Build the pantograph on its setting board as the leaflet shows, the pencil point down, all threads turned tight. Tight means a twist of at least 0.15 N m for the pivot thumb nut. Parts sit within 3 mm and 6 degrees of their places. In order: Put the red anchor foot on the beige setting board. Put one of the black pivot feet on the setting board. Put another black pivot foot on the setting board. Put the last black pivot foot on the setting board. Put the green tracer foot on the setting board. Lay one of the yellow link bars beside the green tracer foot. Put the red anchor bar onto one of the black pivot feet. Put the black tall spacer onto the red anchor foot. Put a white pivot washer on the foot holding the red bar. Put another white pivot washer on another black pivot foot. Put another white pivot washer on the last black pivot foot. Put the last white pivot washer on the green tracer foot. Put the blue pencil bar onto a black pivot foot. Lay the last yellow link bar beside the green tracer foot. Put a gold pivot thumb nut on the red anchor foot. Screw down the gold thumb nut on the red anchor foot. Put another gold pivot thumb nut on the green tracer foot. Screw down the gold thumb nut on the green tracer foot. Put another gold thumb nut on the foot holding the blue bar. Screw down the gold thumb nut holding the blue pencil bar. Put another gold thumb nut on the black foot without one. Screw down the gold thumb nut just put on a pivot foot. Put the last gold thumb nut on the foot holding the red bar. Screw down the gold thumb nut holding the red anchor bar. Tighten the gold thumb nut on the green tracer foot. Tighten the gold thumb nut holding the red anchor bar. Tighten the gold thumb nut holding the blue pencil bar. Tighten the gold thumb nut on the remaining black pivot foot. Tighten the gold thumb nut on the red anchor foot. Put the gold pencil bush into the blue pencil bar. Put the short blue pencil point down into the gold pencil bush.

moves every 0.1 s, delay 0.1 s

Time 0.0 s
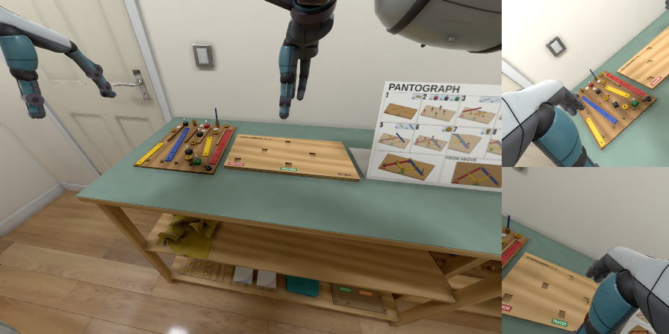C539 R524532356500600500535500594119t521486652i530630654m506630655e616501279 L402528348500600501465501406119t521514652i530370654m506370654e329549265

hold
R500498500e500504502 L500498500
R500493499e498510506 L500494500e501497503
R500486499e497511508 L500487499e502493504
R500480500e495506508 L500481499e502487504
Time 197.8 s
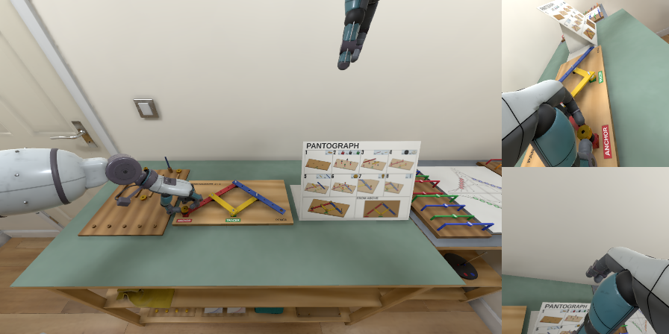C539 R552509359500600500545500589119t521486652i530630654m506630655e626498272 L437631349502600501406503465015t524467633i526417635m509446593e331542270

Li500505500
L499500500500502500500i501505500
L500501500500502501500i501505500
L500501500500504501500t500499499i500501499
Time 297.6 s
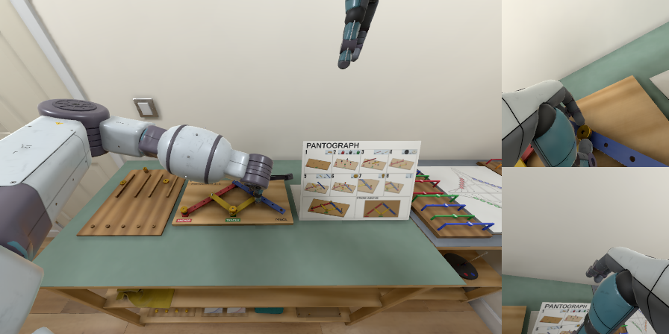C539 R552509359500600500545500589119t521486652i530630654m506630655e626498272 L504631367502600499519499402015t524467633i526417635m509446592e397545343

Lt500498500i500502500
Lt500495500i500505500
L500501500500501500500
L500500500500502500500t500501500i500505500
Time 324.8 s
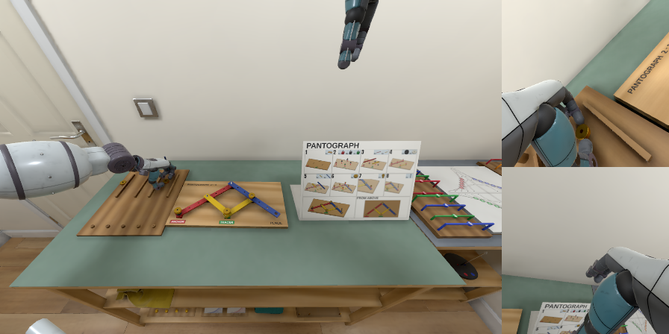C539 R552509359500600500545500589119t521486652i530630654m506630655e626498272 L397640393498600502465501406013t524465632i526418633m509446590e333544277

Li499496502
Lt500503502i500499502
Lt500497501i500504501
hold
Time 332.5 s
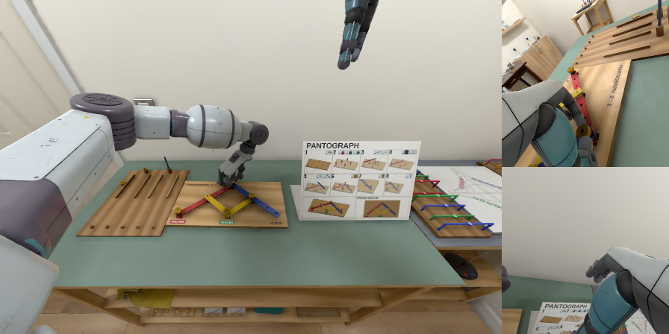C539 R552509359500600500545500589119t521486652i530630654m506630655e626498272 L478632383500600500574500568009t526463633i527423635m509444578e411543348

L500501501501497500500t500501500
L500501501501489501500t500501500i500499500
L500499501501478500500t500501500i500499500e496502499
L499497502500466499500t500504501i499496500
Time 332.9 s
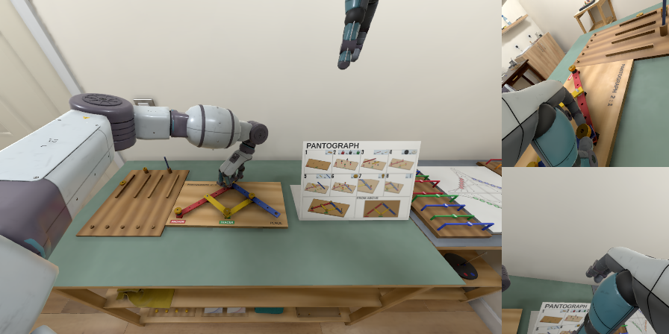C539 R552509359500600500545500589119t521486652i530630654m506630655e626498272 L478632383500600501567500575012t526465633i527422635m509444578e410544348

L499496503500456499500t500505500e482505494
L498497502500450499500t500502500e475506491
L498497503500448498500t500499499i500498500m500501504
L498497503500447498500t499498499m500502508e461504484
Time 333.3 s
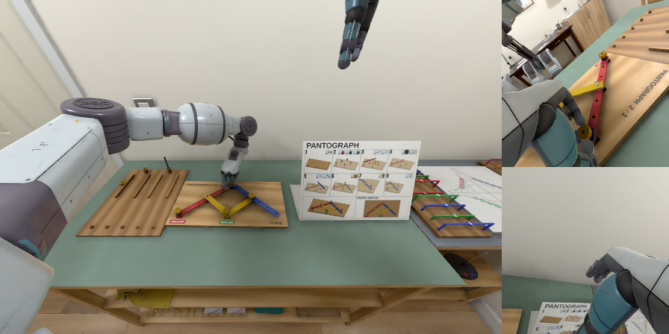C539 R552509359500600500545500589119t521486652i530630654m506630655e626498272 L478631383501600501513499599017t526469634i526418635m509444578e401546345

L498499502500447498500t499499500m500501510
L498498502500447498500m500501509e453500477
L498498502500447498500m500500506
L497499502500446498500m500500504e452497471
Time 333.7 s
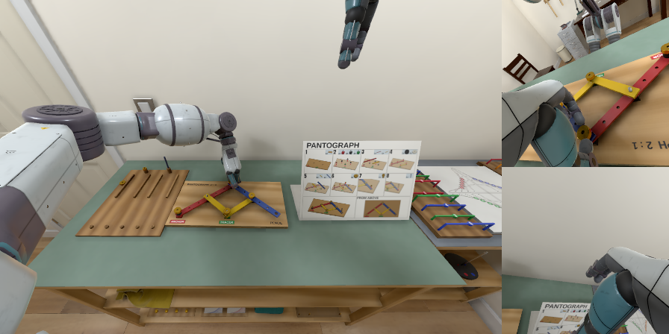C539 R552509359500600500545500589119t521486652i530630654m506630655e626498272 L477630384501600502444499583015t525467633i526417635m509446590e384546337

L497500501500447498500
L497500501501450498500
L498501500501453498500e463492472
L498501500501458498500
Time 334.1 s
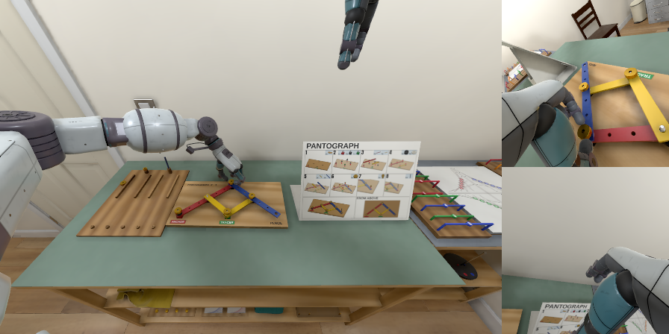C539 R552509359500600500545500589119t521486652i530630654m506630655e626498272 L477630385500600502404499527016t525467633i526417635m509446592e369545326

L498501500501462498500
L498502500501467498500
L499501500501472499500e488491489
L499501500501482499500i499500501
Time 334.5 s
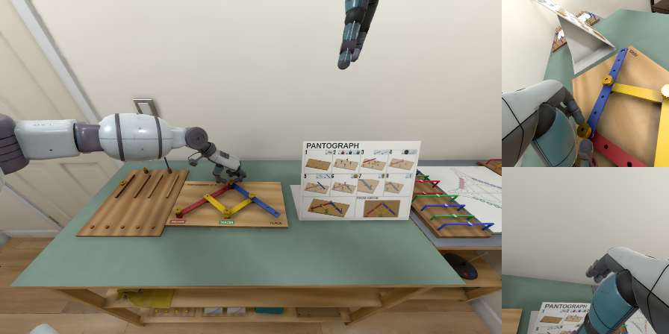C539 R552509359500600500545500589119t521486652i530630654m506630655e626498272 L476631385500600502403501477016t525467633i526417635m509446592e362541320

L500500500
hold
hold
L502500500500501500500t499496500i500504500
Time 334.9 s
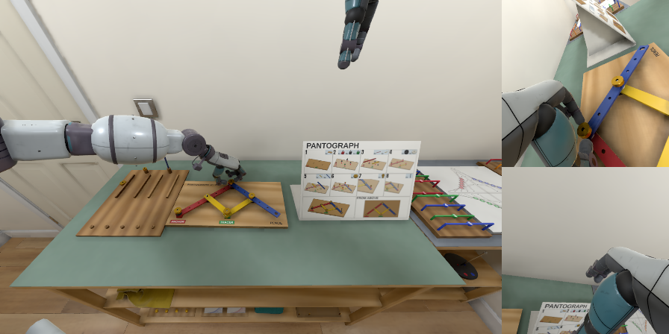C539 R552509359500600500545500589119t521486652i530630654m506630655e626498272 L476631385501600503406502466016t525467633i525417636m509446592e361540319

L504500499t500495500i501506500
L504500499500502500500t500495500
hold
Lt500501499i500502498
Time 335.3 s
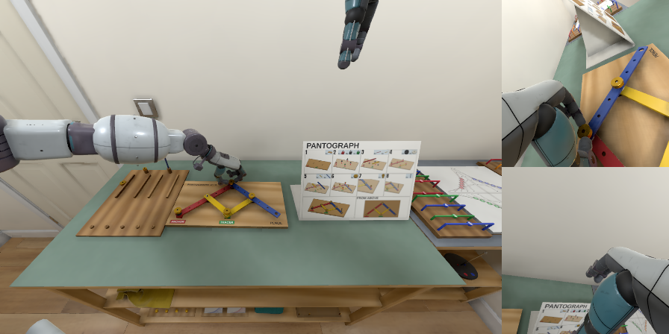C539 R552509359500600500545500589119t521486652i530630654m506630655e626498272 L477630385501600503405502468010t524463634i526421636m509446592e361540320

L500501500500502500500t500499498i501504497m500500497
L501501500500510500500t500496497i501507496m500501496
L501501500500519500500i501506498
L501501500500527500500t501494498i501506498m500500496e512506511
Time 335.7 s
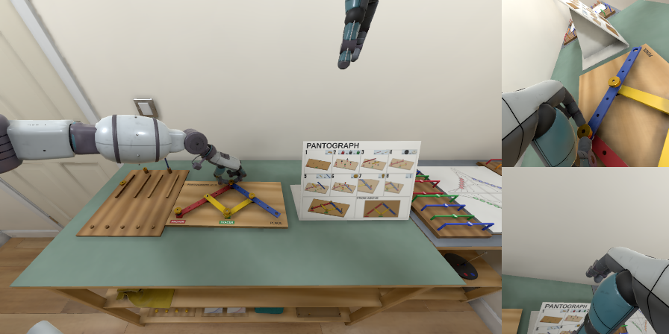C539 R552509359500600500545500589119t521486652i530630654m506630655e626498272 L477631385501600503402501481009t524464632i526423634m509447589e363542321

L501501500500532501500m500500496
L502501500500538501500m500500496
L502502499500542501500m500500496e529509523
L501502498500547501500
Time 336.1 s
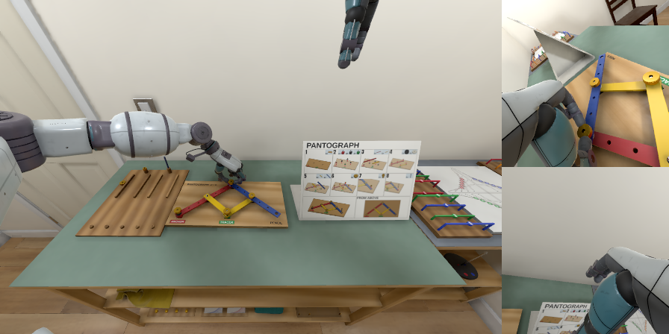C539 R552509359500600500545500589119t521486652i530630654m506630655e626498272 L478631385501600503404500530008t525463632i526423634m509447584e371545327

L501502498500550502500m500500496e542505529
L501502499500553502500
L501501499500553503500t500495499i501506498m500499497e548500528
L500502499501553503500
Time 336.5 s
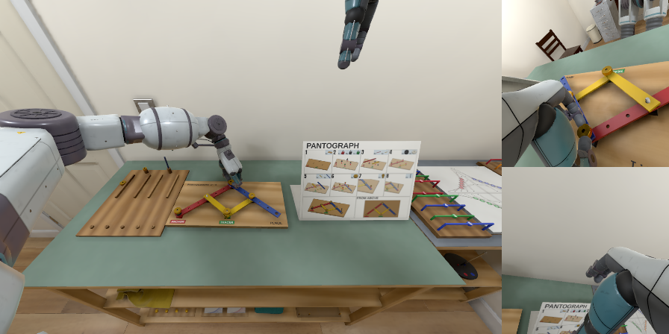C539 R552509359500600500545500589119t521486652i530630654m506630655e626498272 L478631384503600503446499584008t525463632i526423635m509446580e387547338

L499501498501553503500e543495521
L498502498501553503500m500498499
L498501499501553504500e537492515
L497502500501552504500
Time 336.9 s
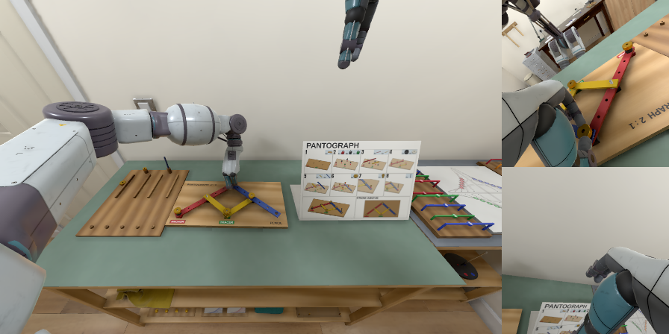C539 R552509359500600500545500589119t521486652i530630654m506630655e626498272 L478631383503600502516497599009t525463632i526423635m509444579e402546345

L497501500502550503500e524489509
L497502500502543503500
L498501500502533503500
L498501501501519502500
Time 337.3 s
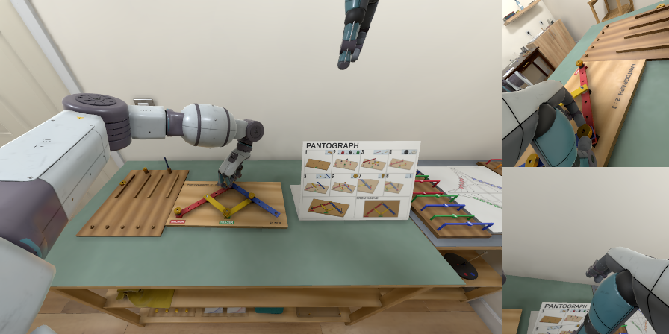C539 R552509359500600500545500589119t521486652i530630654m506630655e626498272 L477632383502600502569497573010t525463632i526423635m509444578e408543348

hold
L499501501
hold
hold
Lt500497499i500503499
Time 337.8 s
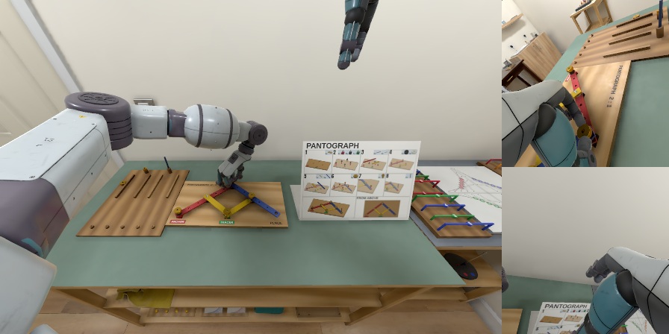C539 R552509359500600500545500589119t521486652i530630654m506630655e626498272 L477632383501600503573498568010t524463632i526423635m509444578e409542348

L499501501500499500500t500499500i500501500
Lt500501500i500499500
L500501501500497500500
L500500501500489500500t500502500i500499500e500500500
L501499501499479500500i500499500
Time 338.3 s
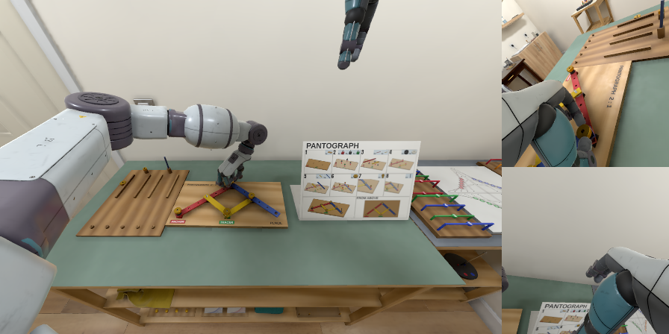C539 R552509359500600500545500589119t521486652i530630654m506630655e626498272 L477632383501600503571498570011t524464632i526421635m509444578e409542348

L501497502499466500500t500504500i499497499
L502497502499457500500e488507496
L501497502498451500500i500498500
L501497502498448499500t501500500i500498500m500501505e473505490
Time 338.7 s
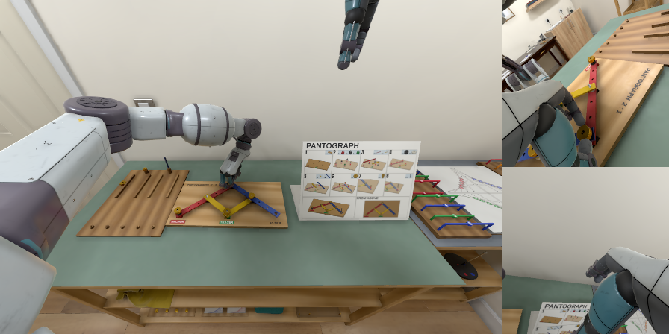C539 R552509359500600500545500589119t521486652i530630654m506630655e626498272 L478631383499600502531499595017t524468632i526419634m509444578e405545346

L500498502499447499500t500498501i500499501m500502509
L500499502499447499500m500502509e461502483
L500500501499447499500i500499501m500501509
L499499502499447499500m500500506e454499476
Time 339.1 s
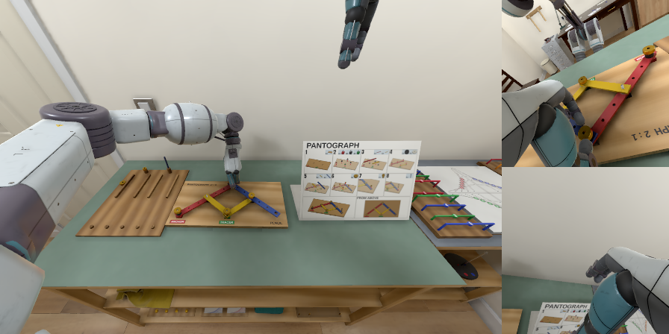C539 R552509359500600500545500589119t521486652i530630654m506630655e626498272 L478630384498600499460500592015t524467633i526417635m509446587e392546340

L498500502499447499500
L498499502500447498500e451495470
L498501500500449498500m500500501
L499500500501452498500
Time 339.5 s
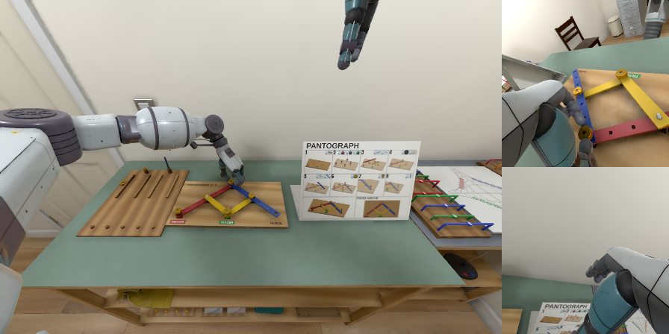C539 R552509359500600500545500589119t521486652i530630654m506630655e626498272 L478630385499600497409500542015t524466633i526417636m509446592e374545330

L499500500501458499500e468490475
L499501500501462499500
L499501500501467499500
L499502500501472500500
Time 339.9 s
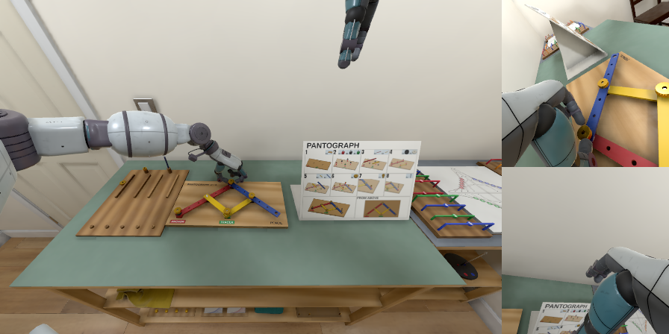C539 R552509359500600500545500589119t521486652i530630654m506630655e626498272 L477630385501600498401501486015t524466633i526417636m509446593e364541322

L499501500501483500500
hold
hold
hold
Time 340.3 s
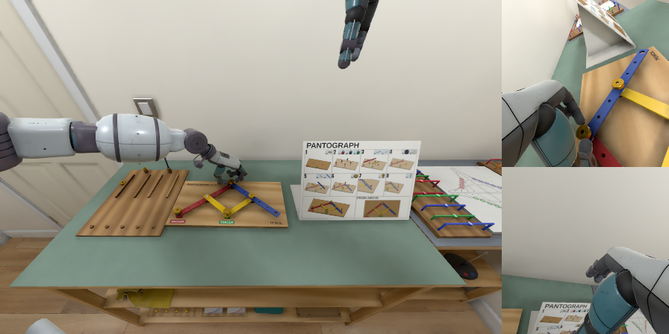C539 R552509359500600500545500589119t521486652i530630654m506630655e626498272 L477631385501600498406501467015t524466633i526417636m509446593e362540321

L500499500t500497500i500504500e500496500
L500499499500501500500t500495500i500505500
Li500505500
L500500499500501500500t500502500i501505500
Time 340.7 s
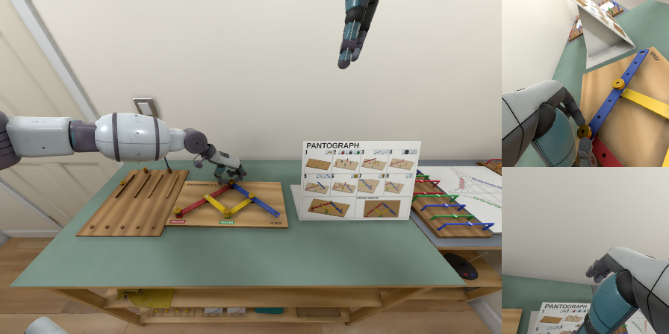C539 R552509359500600500545500589119t521486652i530630654m506630655e626498272 L477631385502600499405501468010t524463634i526420636m509446593e363539321

L500500500500502500500t500501499i500502499
L500501500500503500500t501498498i501504498m500500497
L500501500500510500500t501493497i501504497m500501496
L501501500500518500500i501505498
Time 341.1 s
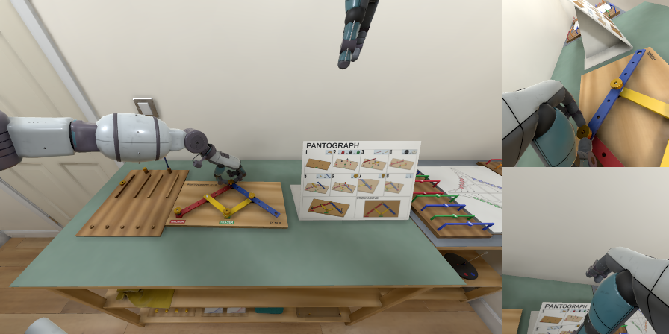C539 R552509359500600500545500589119t521486652i530630654m506630655e626498272 L477631385501600499404501473010t524464633i526423635m509446590e363540321

L502501500500527500500t501493498i501506498m500500496
L502502500501533501500m500500496e519508516
L502502500501539501500m500500496
L502502500501544501500i501506498m500500496e531508524
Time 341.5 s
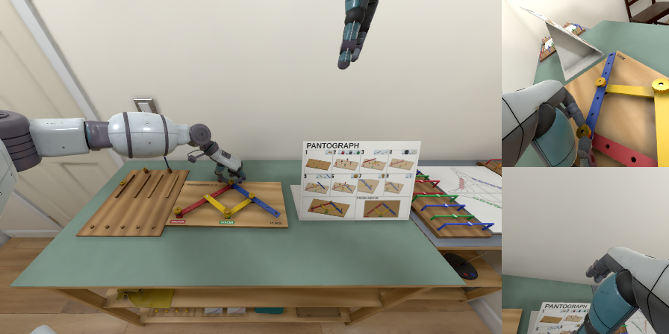C539 R552509359500600500545500589119t521486652i530630654m506630655e626498272 L477631385500600500401500516008t525463633i527423635m509447586e369544327

L502503499500548501500m500500496
L502502499500551501500e542505528
L501502498500552502500m500499497
L501502498501553502500e547499526
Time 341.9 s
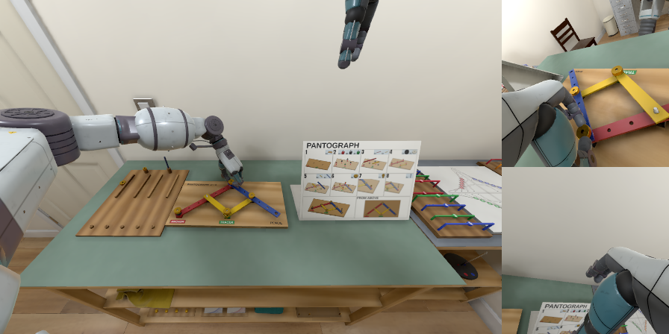C539 R552509359500600500545500589119t521486652i530630654m506630655e626498272 L478631384501600501433499574008t525463633i527423635m509446581e384546337

L501502498501552502500
L500501499501552502500m500499498e544495521
L499502498501552503500
L499501499501553503500e535492514
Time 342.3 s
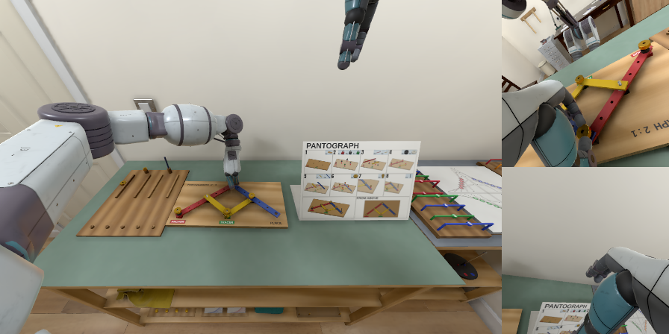C539 R552509359500600500545500589119t521486652i530630654m506630655e626498272 L478631384502600502499498600009t525463633i527423635m509445579e400545344

L499502499501552503500
L498501499501550502500e523490508
L498501499501542502500
L498501500501533502500
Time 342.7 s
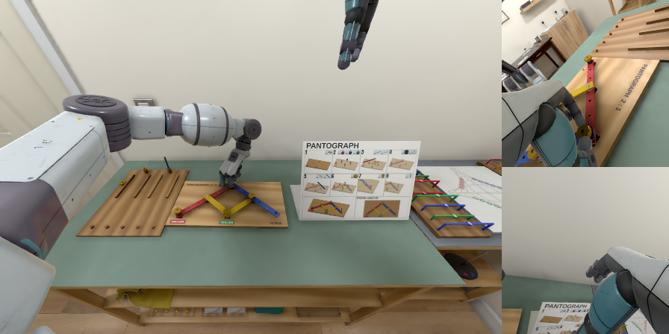C539 R552509359500600500545500589119t521486652i530630654m506630655e626498272 L478632383502600502561497579009t525463633i527423635m509445579e408543348

L499502500501519502500
hold
hold
Lt500495499i500504499
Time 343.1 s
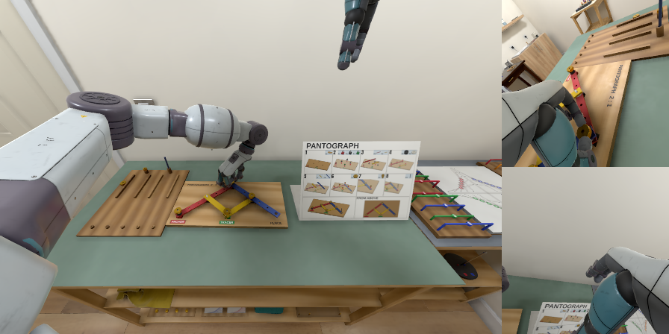C539 R552509359500600500545500589119t521486652i530630654m506630655e626498272 L478632383501600501574498568009t525463633i527423635m509445579e410542348

L499501501501499500500t500498500i500502500
Lt500501500i500499500
L500501501501497500500
L500501501501489501500t500501500i500499500e500499500
L501499501500478501500t500501500i500499500
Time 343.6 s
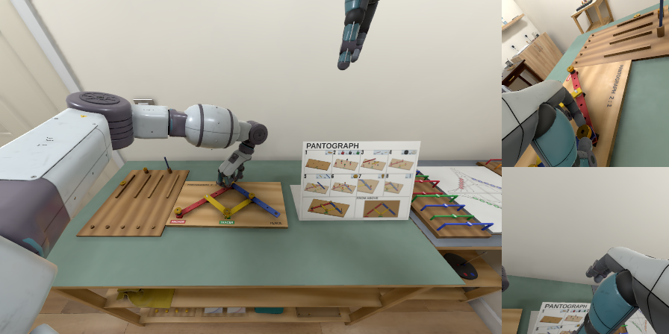C539 R552509359500600500545500589119t521486652i530630654m506630655e626498272 L478632383501600502572498570011t524465633i526422635m509445579e410542348

L501498502500466501500t501504500i500497500
L501497502499457500500i500496500e486506495
L500497503499451500500t500502500i500498500
L499497503499448500500t499499500i499498500m500501505e473505490
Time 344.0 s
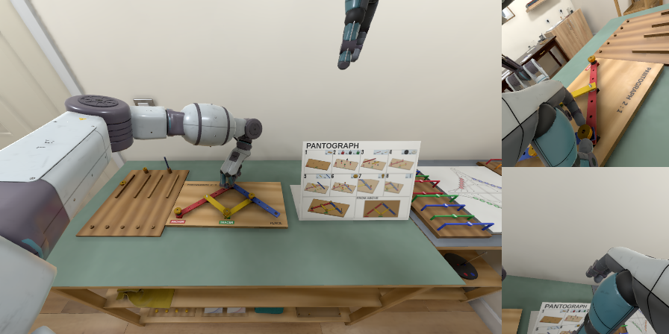C539 R552509359500600500545500589119t521486652i530630654m506630655e626498272 L478631383499600501530499595016t525468633i526419635m509445579e406544346

L499498502499447499500m500500507
L499498502499447499500m500500507e460503483
L499500502499447499500i500499500m500500508
L499500502500447499500m500500507e454499477
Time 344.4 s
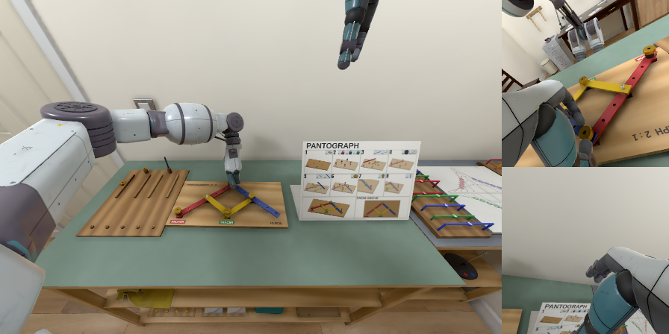C539 R552509359500600500545500589119t521486652i530630654m506630655e626498272 L478630384498600499460500592015t524467633i526417635m509445586e392546341

L498500502500447499500m500500506
L498499501500447499500m500500503e451494470
L498500501500449498500
L498501500501453499500e460491471
